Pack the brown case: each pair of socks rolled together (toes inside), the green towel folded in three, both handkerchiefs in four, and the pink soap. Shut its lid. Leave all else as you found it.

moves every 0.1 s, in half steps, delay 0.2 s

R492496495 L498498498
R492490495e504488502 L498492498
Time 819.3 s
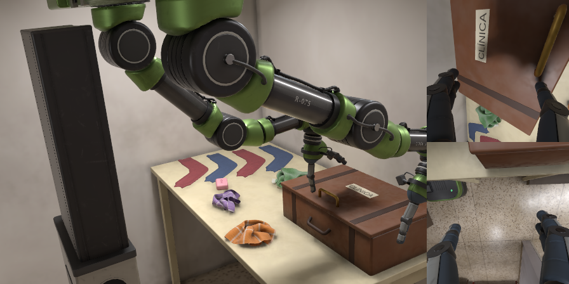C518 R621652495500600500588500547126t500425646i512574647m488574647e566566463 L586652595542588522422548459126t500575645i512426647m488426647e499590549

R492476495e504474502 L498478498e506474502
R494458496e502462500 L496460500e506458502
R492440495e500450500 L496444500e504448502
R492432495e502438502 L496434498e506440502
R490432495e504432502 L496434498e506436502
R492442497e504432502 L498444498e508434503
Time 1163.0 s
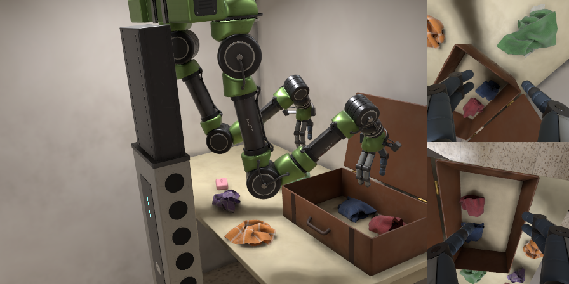C518 R611639557501600500426501433091t500445646i512554647m488554647e525629547 L578637645504600499548499588092t500555646i512446647m488446647e493626642

R494498574500458496500 L492514499494462481500
R494498574502458496500 L492514497494462481500i500499500
R494498574502458496500 L490516497496462482500
R494498574502460496500 L490516497496462482500
R494498572500460494500 L490514497496464482500
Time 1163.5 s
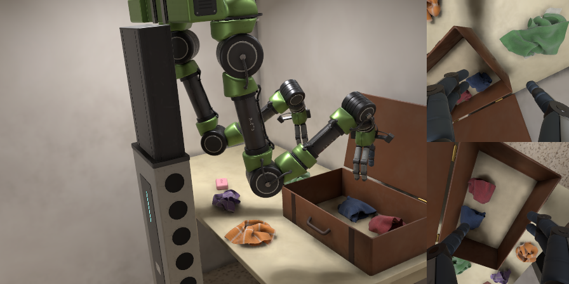C518 R611639572503600501448502415099t500441646i512557647m488557647e527629548 L577640645517598498522498597100t500559646i512442646m488442647e488627642

R496498574500460494500 L490514499494464481500
R496500570502462496500 L492514499494464481500
R496498550502472498500 L494510500495474488500
R496498528
hold
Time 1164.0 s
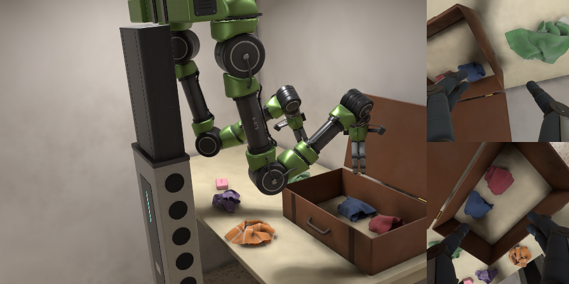C518 R610639586506600502474504404099t500441646i512557647m488557647e530628551 L576643644530595500496501600100t500559646i512442646m488442647e483628643

hold
hold
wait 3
L498500498
hold
hold
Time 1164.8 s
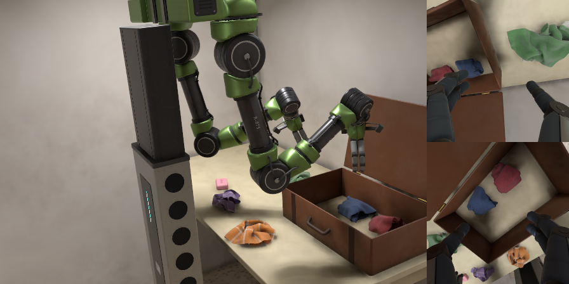C518 R610639588506600503478505403099t500441646i512557647m488557647e531628551 L575644644532595501493502600100t500559646i512442646m488442647e483628643

hold
hold
B500503500
B500511500
B499523500
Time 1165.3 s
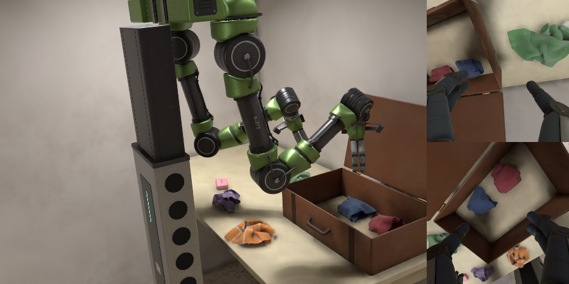C518 R610639589506600503478505403099t500441646i512557647m488557647e531628551 L575644644532595501493501600100t500559646i512442646m488442647e483628643

B499535500
B499546500
B499554500
B498561500
B498564500
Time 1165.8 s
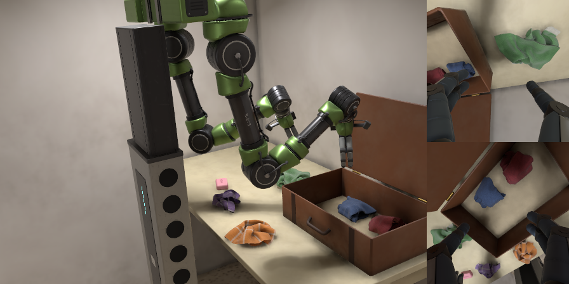C518 R601639606506600503478505403099t500441646i512558647m488557647e522628569 L566644662532595501493502600100t500559646i512442646m488442647e474629661

B498565500
B498564500
B498561500
B499555500
B499547500
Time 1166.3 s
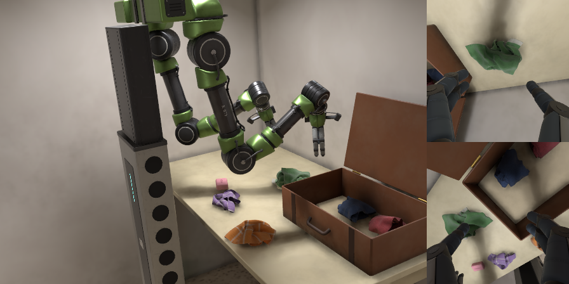C518 R585639637506600503478504403099t500441646i512558647m488557647e506628600 L551644693532595501493502600100t500559646i512442646m488442647e459628691

B499537500
B499526500
L501498492 B500514500
hold
hold
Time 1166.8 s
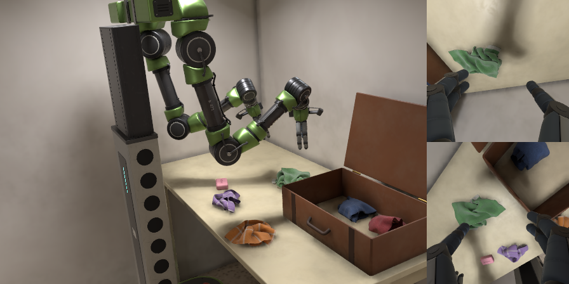C518 R577638654506600503478504403099t500441646i512558647m488557647e498628616 L542644709532595500493502600100t500559646i512442646m488442647e451628707

hold
hold
hold
hold
R496502504t500508500i500492500m500492500 L508500501495494492500t500492500i500509500m500507500
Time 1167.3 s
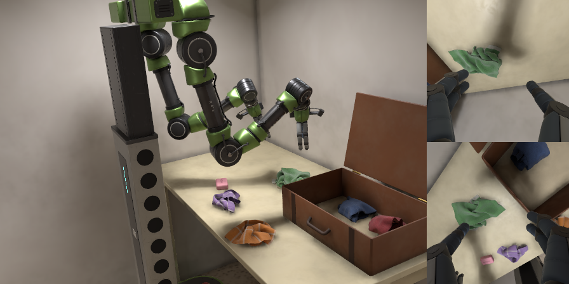C518 R578639652506600503478505403099t500441646i512558647m488557647e498628615 L543644708531595501493501600100t500559646i512442646m488442647e451628707

R498506502t500512500i500489500m500489500 L520502496489486485500t500489500i500512500m500511500
R498508500t500512500i500489500m500489500 L529502494484480479500t500489500i500512500m500511500
R498508502t500512500i500489500m500488500 L533500495482478476500t500496500i500505500m500509500
R496508502t500512500i500489500m500488500 L532500497480478476500t500496500i500504500m500504500
R496508504t500512500i500488500m500488500 L530498498480478476500t500498500i500502500m500501500
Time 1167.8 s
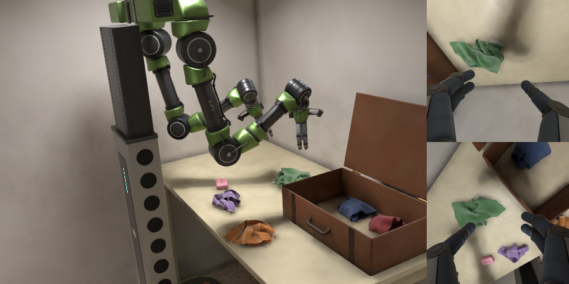C518 R577640653506600503478504403077t500453646i512547647m488547647e498628616 L547644708539592498486508599078t500548646i512454646m488453647e451628708

R496508504500502502500t500511500i500488500m500488500 L528498500480476476500t500490500i500508500m500505500
R496508504t500503500i500498500m500497500 L528498500480476476500t500498500i500502500m500502500
R496508502t500510498i500492499m500492499 L528498500480476478500t500490499i500508500m500509499
R496508502t500502500i500498500m500498500 L528496500480476478500t500502500i500498500m500499500
R496510502t500510498i500492499m500492499 L526496502480476478500m500498500
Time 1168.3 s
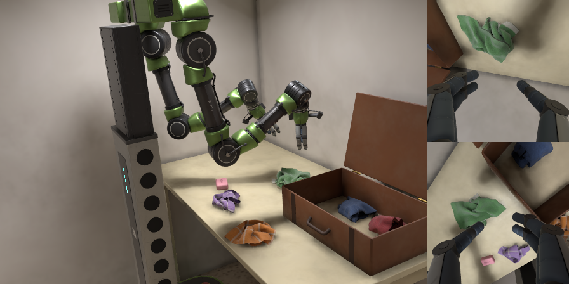C518 R577642654505600503477504403047t500468645i512533647m488532647e497629615 L554644708556583493472527592065t500541646i512460647m488459647e450629708

R496510504t500499501i500499500m500499500 L526494504478474478500
R496508504m500501500 L524494506478474480500
R496508504t500496501 L524494506478474480500
R496508502 L522494506478474480500
R496510502 L521494508478472480500
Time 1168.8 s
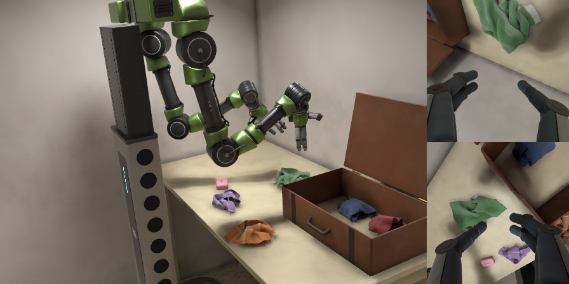C518 R576644654505600503477504403040t500471646i512529646m488528646e496629615 L560643708569572493461545580069t500544646i512458646m488457647e450629709

R494510501500502502500 L519494510477472482500
R494508501 L519494510477472482500
R496508502 L517494511477472482500
R496508502 L515494513475472484500
R496510502 L515494513475470484500
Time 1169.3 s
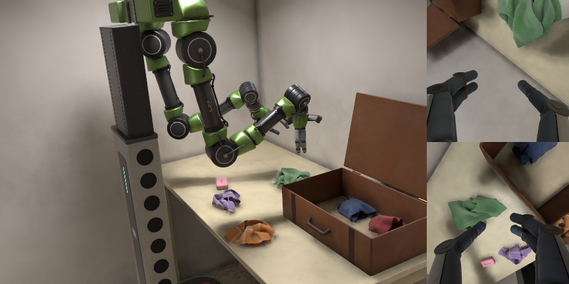C518 R576646655504600503476504403042t500470646i512529646m488529646e495629615 L565642710578563496454560565069t500544646i512457646m488457647e450629709

R496508504 L513496515475470484500
R496508504 L513496515475470484500
R496508502 L511496517475470486500
R494510501 L511496517475470486500
R494510501 L508496519475470486500
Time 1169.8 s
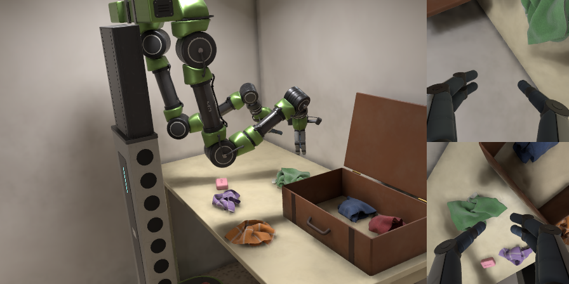C518 R575648655504600503476504403042t500470646i512529646m488529646e494629615 L569641713585552504451577541069t500544646i512457646m488457647e449629710

R494510501500500502500 L506498519473470486500
R496508502 L506500521473468488500
R496508502 L504500520473468490500
R496508504 L504500520473468490500
R496510502500502500500 L502502520473468490500
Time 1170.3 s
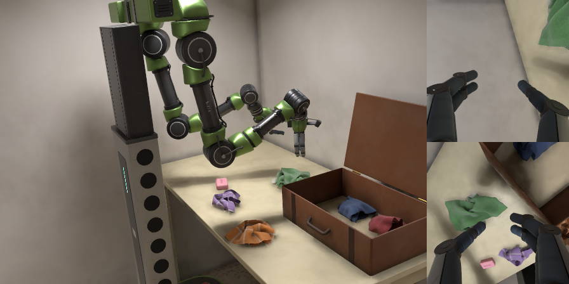C518 R575650655503600503476504403042t500470646i512529646m488529646e493629615 L570640717587547513452586518069t500544646i512457646m488457647e449629710

R496510502 L500504520473468490500
R494510501 L498506520473468490500
R494508501 L498506520473468492500
R494508501 L496506520473468492500
R496508502498500500500 L496506520473468492500
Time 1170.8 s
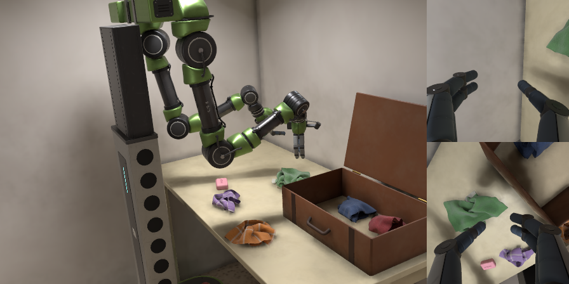C518 R574652656503600503475503403042t500470646i512529646m488529646e492629614 L571641722587544524457590490069t500544646i512457646m488457647e449629711

R496510502 L494508520471466492500
R496510502 L492510519470466494500
R494508501 L490512519470466496500
R494508501 L491512517470468496500
R494508501500500502500 L491514517470468496500
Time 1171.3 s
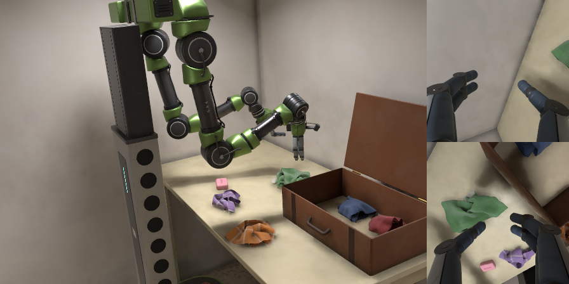C518 R574655656503600502475503403042t500470646i512529646m488529646e490630614 L570643726581546536469586461069t500544646i512457646m488457647e448629711

R494510501 L489514515470466496500
R496510502 L489516515470466498500
R496510502500502500500 L487516513470466498500
R494510501 L487516511468466497500
R494510501 L485516511468466497500
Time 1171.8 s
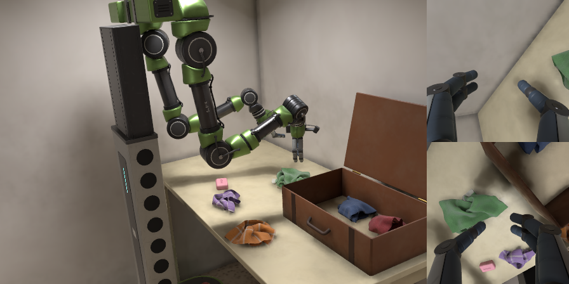C518 R573656657502600502475502403042t500470646i512529646m488529646e490630614 L568646730574552544481577440069t500544646i512457646m488457647e448629712

R494508500 L485518509468466499500
R496508500 L483518507470470500500
L488512505478478500500
hold
L496502502
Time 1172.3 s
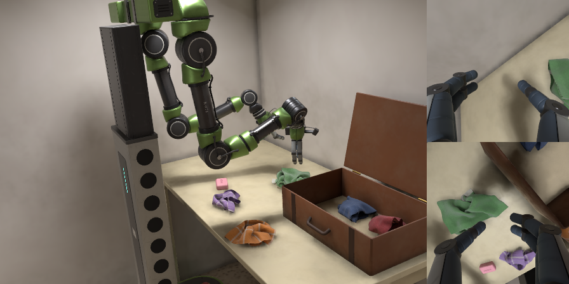C518 R572659657502600502474502403042t500470646i512529646m488529646e488630614 L565651732563562547500561421069t500544646i512457646m488457647e447629712

L498500500
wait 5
L498498498
hold
hold
hold
R496502502 L494506501490490499500
R494506501 L488512501480478500500
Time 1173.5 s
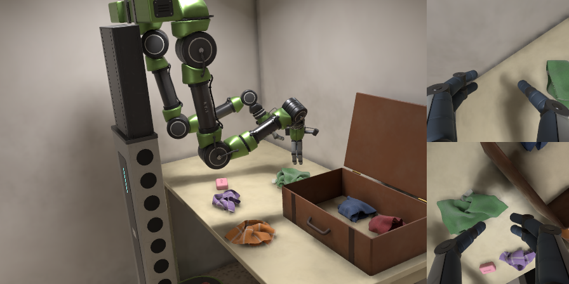C518 R572659657502600502474502403042t500470646i512529646m488529646e488630614 L565651731562563547501559420069t500544646i512457646m488457647e448629712

R494508501498500502500 L484518503472470502500
R494510501 L482520501468468503500
R494510500 L482520499466468503500
R494510500 L482520495466468503500
R494510500 L482518495466466503500
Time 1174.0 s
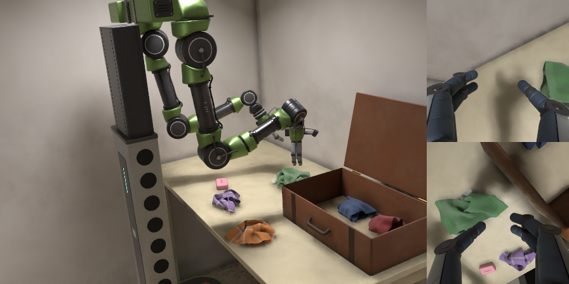C518 R572660657501600501474501403042t500470646i512529646m488529646e488630613 L563654732554571546514546413069t500544646i512457646m488457647e447629713

R494510501 L481518492466466503500
R494510501 L481518490465468505500
R494510501500502500500 L481518488465468505500
R494508500 L483516487465468507500
R494508500 L483516485465468507500
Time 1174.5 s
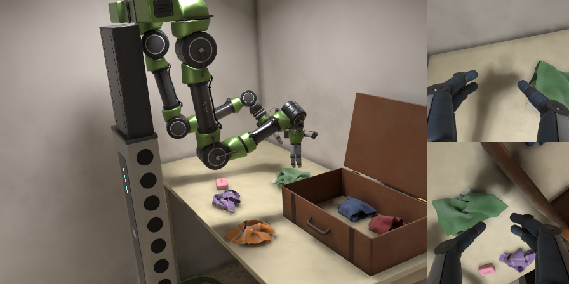C518 R571662657501600501474501403042t500470646i512529646m488529646e487630613 L560658730543581540532527409069t500544646i512457646m488457647e447629713

R494508500 L483514483463468507500
R494510501 L484512481463470507500
R494510501 L484510479463470507500
R494510501498500502500 L484510479463470507500
R494510500 L484508477463470509500
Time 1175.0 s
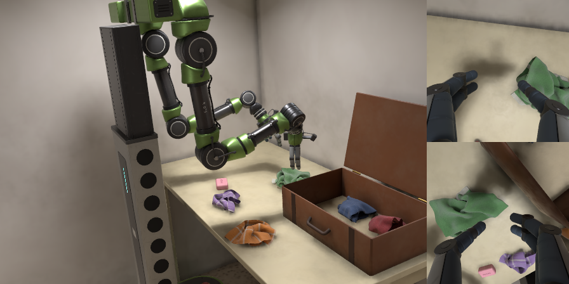C518 R570665657501600501473501404042t500470646i512529646m488529646e486630613 L556662727531591526552507415069t500544646i512457646m488457647e447629713

R494508500 L486506477463470509500
R494508500 L486504475463470511500
R494510500 L486502473463470511500
R494510500 L488500471461470511500
R494510500 L490498473463472509500
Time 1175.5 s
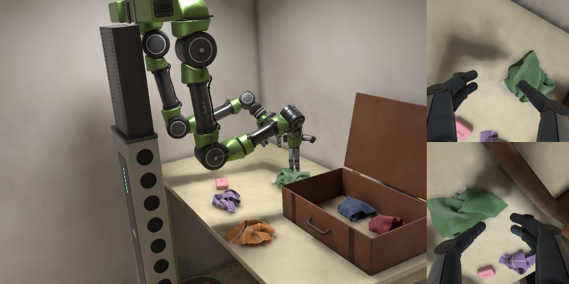C518 R569667657500600500473500404042t500470646i512529646m488529646e485630613 L553664721521598505570488430069t500544646i512457646m488457647e446629714

L492498481473482506500
L495498490486490503500
hold
hold
hold
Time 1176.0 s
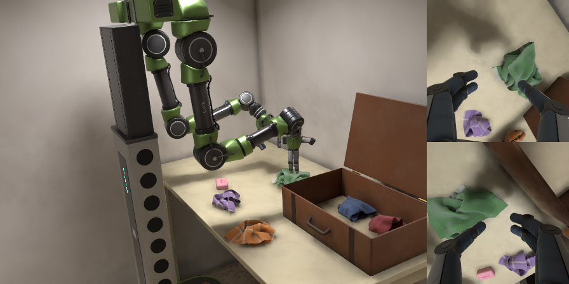C518 R569668657500600500473500404042t500470646i512529646m488529646e484630612 L552664717517598489580480444069t500544646i512457646m488457647e445629714

R496520500500502500500t500501500 L511514489502500502500t500496500i500504500m500504500
R496542500t500505499i500497500m500497500 L524530480504500504500t500488500i500512500m500512500
R494562500500504500500t500502500i500498500m500498500 L532542473505500508500i500512500m500512500
R496568498500504500500t500505499i500496500m500496500 L537546471505500508500t500498500i500502500m500502500
R496568498t500499500i500499500m500499500 L539548469505500508500t500490498i500508499m500508499
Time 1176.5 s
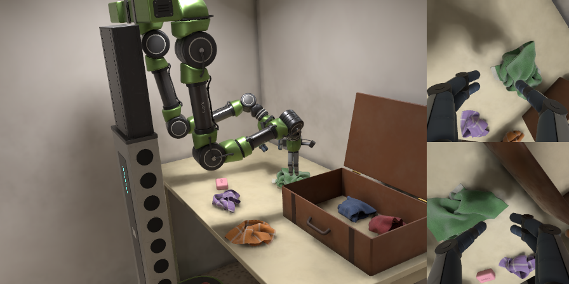C518 R568674657500600500472500404037t500473645i512527646m488527646e483630612 L555668714514598490581482444051t500535646i512466647m488466647e448629714

R496568498500504498500 L537548469507500507500t500497500i500502500m500502500
R494568498i500501500m500501500 L537548469507500507500t500489498i500508499m500509499
R494566500500504498500 L535546471507500507500t500501500i500501500m500501500
R494556500 L524546478
R496546500500502500500 L513542487t500504501
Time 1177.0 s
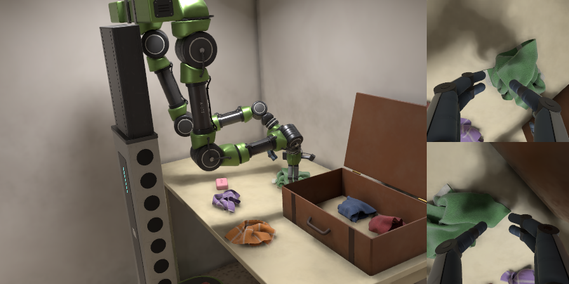C518 R568687657500600500470500405037t500473645i512526646m488526646e481630611 L562677709509599494582489444037t500527645i512472646m488472646e455628714

R498536500 L504542496
R498532500 L500538500
R498530500 L498538500
R498530500 L498536500
R498522500 L498526500
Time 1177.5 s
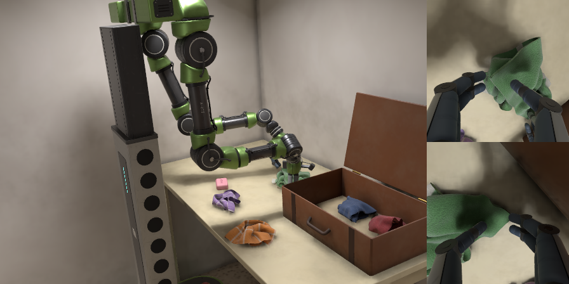C518 R568696657500600500469500405037t500472645i512527646m488527646e481630611 L564686707507600495582491443042t500530645i512472646m488472646e460626713

L498514500
hold
hold
hold
hold
